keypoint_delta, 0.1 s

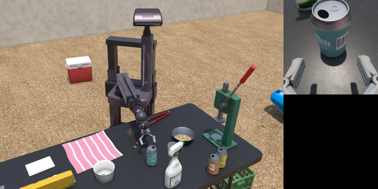R 54 1071 1302, 24 46 -86, -96 0 -27, 70. Camera 1160, 1 48 87, 100 -1 0

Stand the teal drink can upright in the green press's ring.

R500527501500499498500499498
